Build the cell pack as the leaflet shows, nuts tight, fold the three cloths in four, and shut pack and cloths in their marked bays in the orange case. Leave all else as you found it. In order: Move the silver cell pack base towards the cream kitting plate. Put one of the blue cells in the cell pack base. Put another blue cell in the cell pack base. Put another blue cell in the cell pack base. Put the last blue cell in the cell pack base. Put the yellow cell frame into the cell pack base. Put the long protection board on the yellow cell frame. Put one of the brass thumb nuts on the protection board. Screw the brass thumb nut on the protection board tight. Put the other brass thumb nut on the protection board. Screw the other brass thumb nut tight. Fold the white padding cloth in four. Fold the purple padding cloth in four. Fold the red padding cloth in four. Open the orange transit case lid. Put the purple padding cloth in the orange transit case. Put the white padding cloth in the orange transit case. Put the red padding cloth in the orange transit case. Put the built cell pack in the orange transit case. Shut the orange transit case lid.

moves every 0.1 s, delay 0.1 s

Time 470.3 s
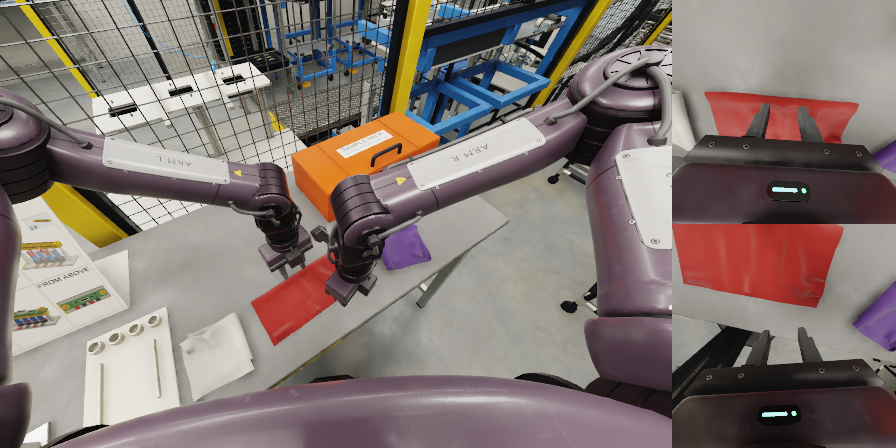C553 R508639304498600502565499576039e573536313 L476649324503600496580500560040e420535299 E494553

R474517495501511501500
R474516495501510501500
R477514496501509501500
R481512497501508501500
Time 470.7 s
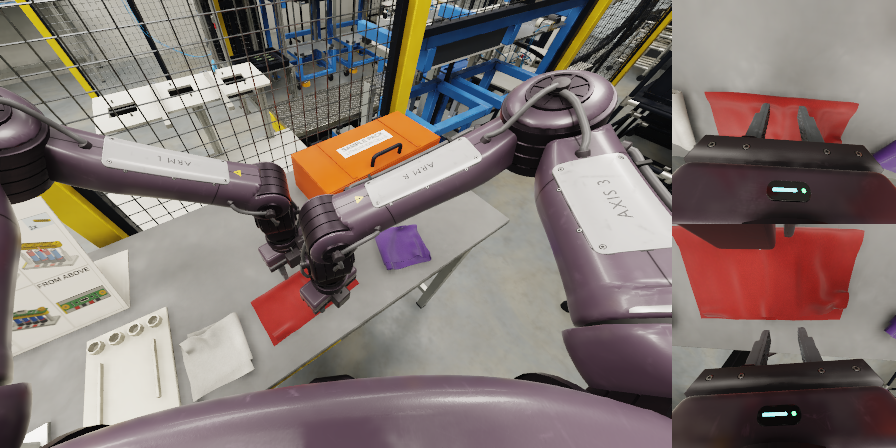C553 R498645302498600503575499566039e564541315 L476649324503600496580500560040e421535299 E494553

R487508497500506501500
R492505498500504501500
hold
R500500499
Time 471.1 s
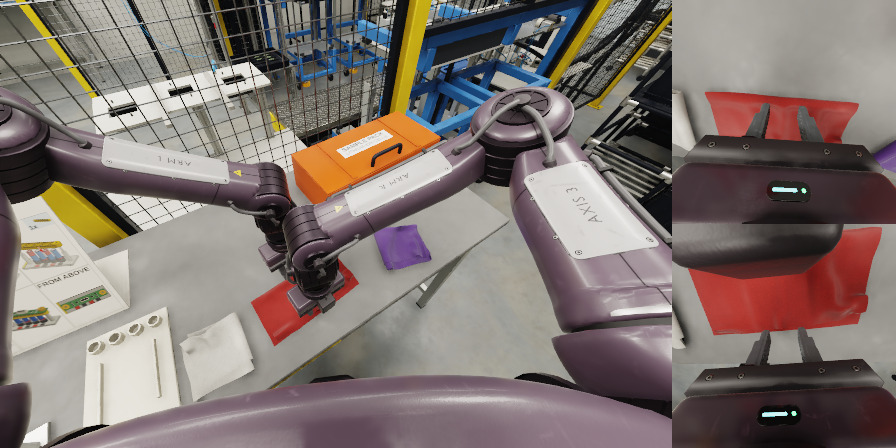C553 R492649302497600504580500560039e557546316 L476649324503600496580500560040e421535299 E494553

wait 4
R502499499 L501499499
hold
hold
L501499499
R500500499
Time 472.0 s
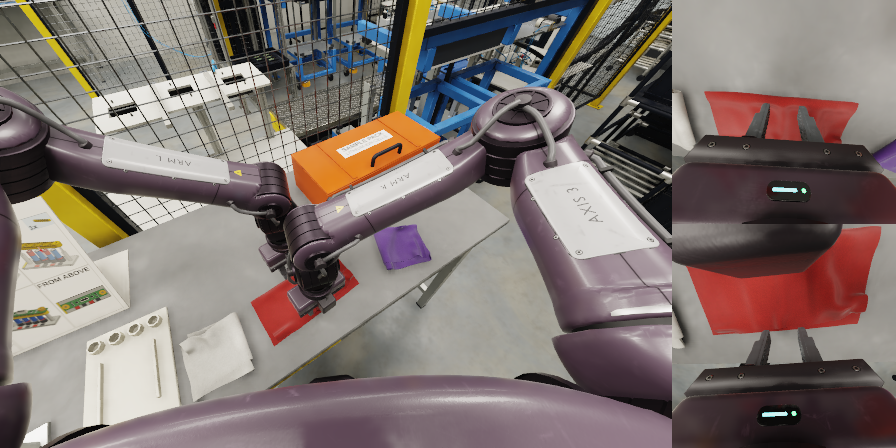C553 R493649302497600504580500560039e558546316 L476649324503600496580500560040e421535299 E494553

hold
R500502498 L500501499
R501504498 L500504499
R501507498 L500508499
R501510498 L500511498
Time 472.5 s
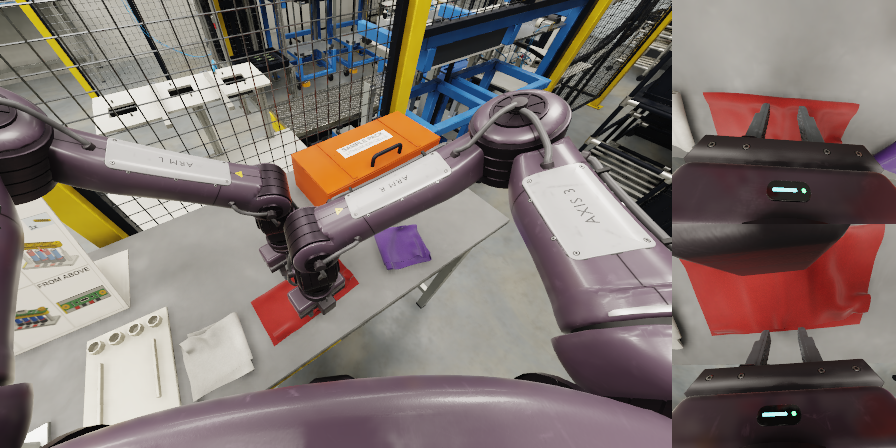C553 R493650302497600504580500560039e557546316 L476650325503600496580500560040e421536299 E494553

R500512498 L500512498e505506503
R501512498e495505500 L500511499
R501510498 L500509499
R500507499 L500507499e497511501
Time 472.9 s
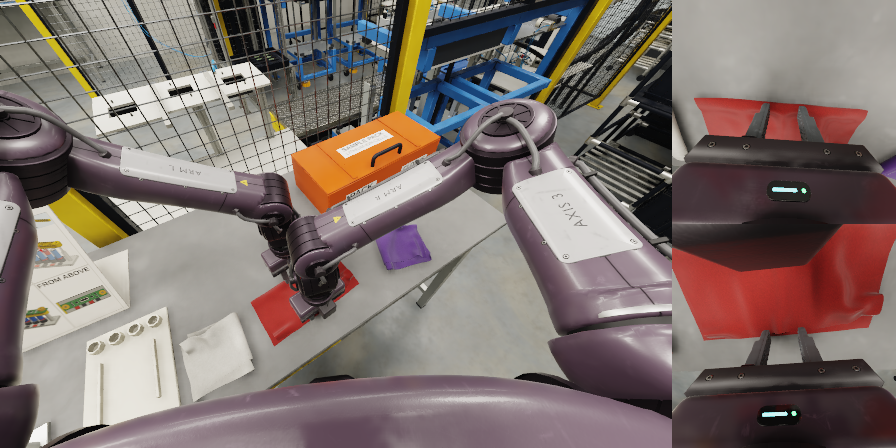C553 R493656301497600504580500560039e556549316 L476656324503600495580500560040e422538300 E494553

R501504499 L501505499e497513501
R500502499 Le496510500
L500502499
hold
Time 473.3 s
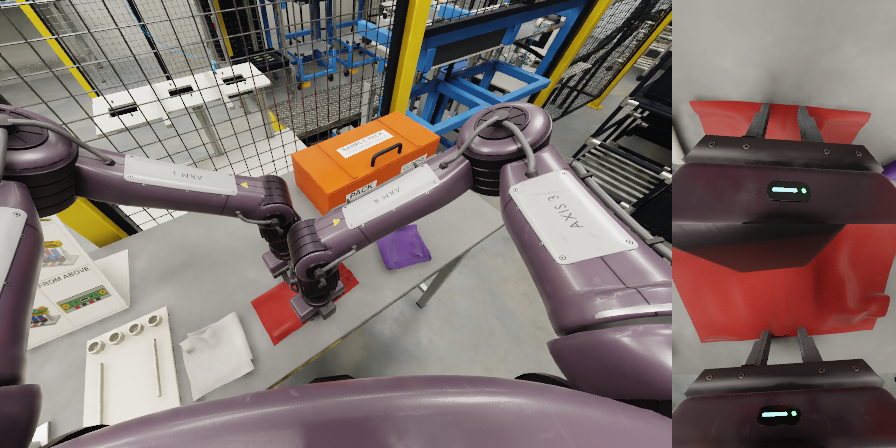C553 R493657301497600504580500560039e556550316 L476657325503600496580500560040e421542301 E494553

hold
R501502499500500500492 L500502499500500500490
L500502499500500500490
L500502499500500500490
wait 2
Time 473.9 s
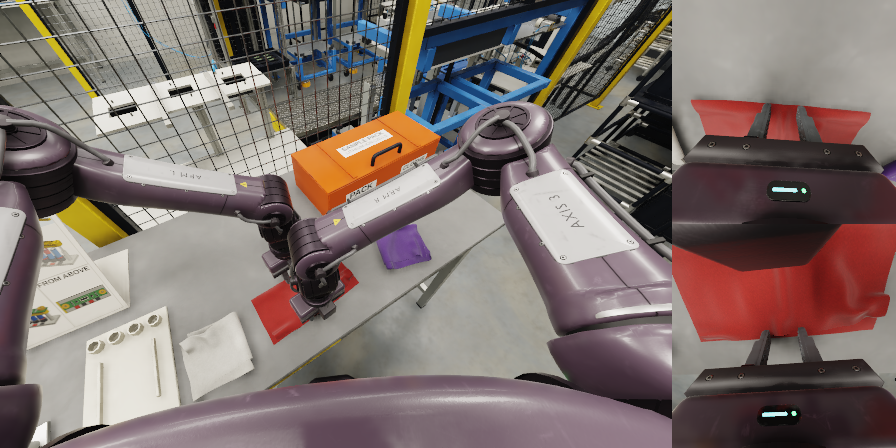C553 R493657301497600504580500560039e556550316 L476656325503600496580500560030e420542301 E494553

L500502499500500500503
R501502499500500500493 L500502499500500500494
L500502499500500500490
L500502499500500500490
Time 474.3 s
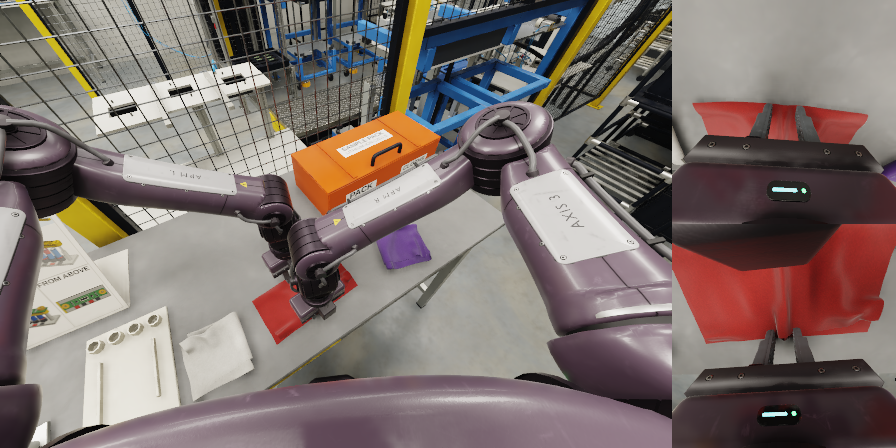C553 R493657301496600504580500560025e556550316 L476656325503600496580500560033e420542300 E494553

L500502499500500500490
hold
L500502499500500500503
R501502499500500499492 L500502499500500500494
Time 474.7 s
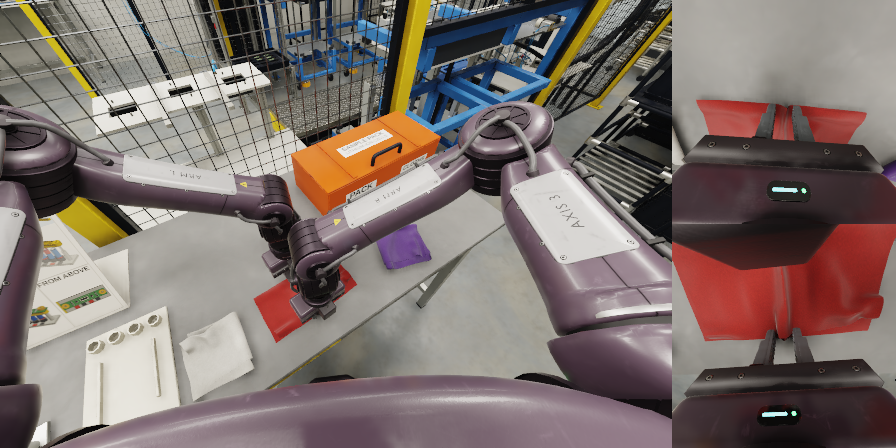C553 R493657301496600504580500560025e556550316 L476656325503600496580500560026e420542300 E494553

L500502499500500500490
L500502499500500500490
L500502499500500500490
hold
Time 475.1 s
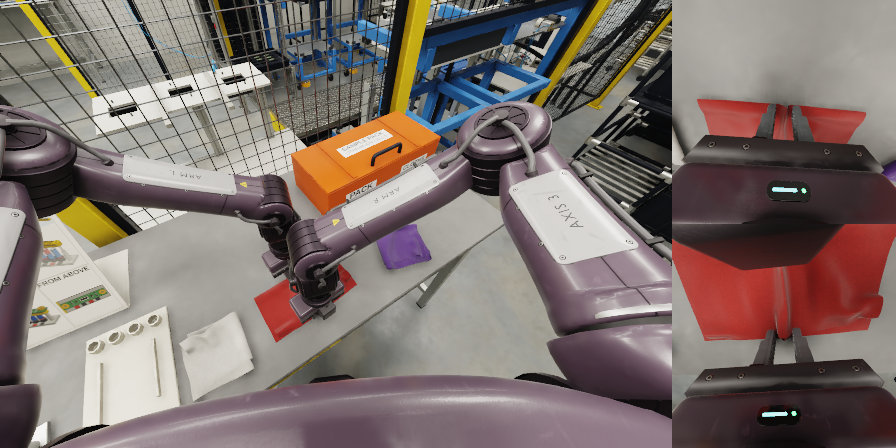C553 R492657301497600505580500560024e555550316 L476656325503600496580500560016e420542300 E494553

hold
R501502500500500500493 L500502498500500500494
hold
hold
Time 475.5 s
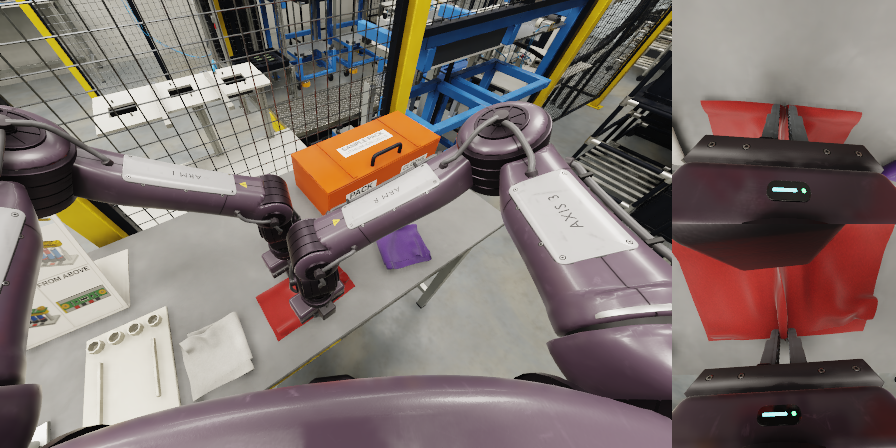C553 R492657301497600504580500560012e556550316 L476656325503600496580500560011e420542300 E494553

R501502499500500500494 L501502499499500500494
R501502499500500500494 L501502499499500500494
R502502499500500499495 L500502499500500500500
R502502499500500499495
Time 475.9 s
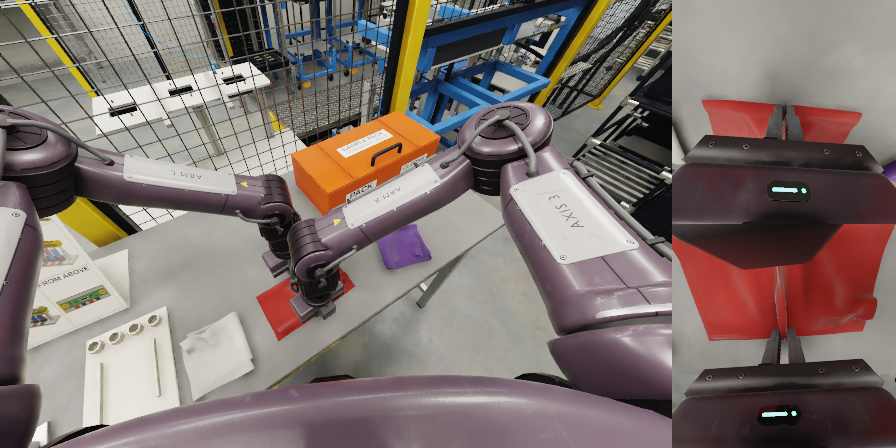C553 R492657301496600505580500560010e556550316 L476656325503600496580500560004e421542301 E494553

R501502499500500500495
L500502498500500500490
hold
hold
